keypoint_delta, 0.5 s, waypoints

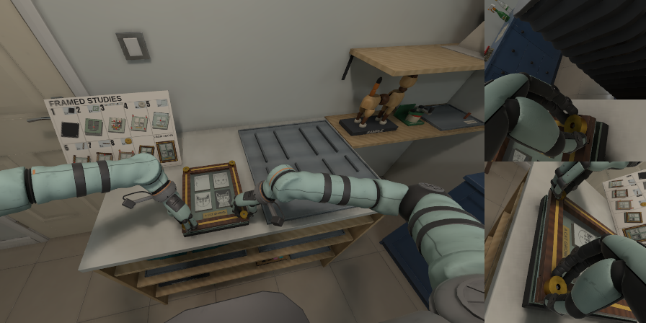R 12 535 287, 0 100 -1, -96 0 27, 19, tips 12 23 105, 21 55 106, 6 56 105. L -164 535 251, 0 100 1, -86 0 52, 19, tips 13 -23 105, 20 -55 106, 5 -55 106. Base. Head -12 42. Camera 591, 1 72 69, 100 -1 0

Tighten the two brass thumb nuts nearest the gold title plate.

R500505500483499503517499497t502516495i498492497m499490497 L500504501516501491485501507t501483494i498511497m500507497 B500500500
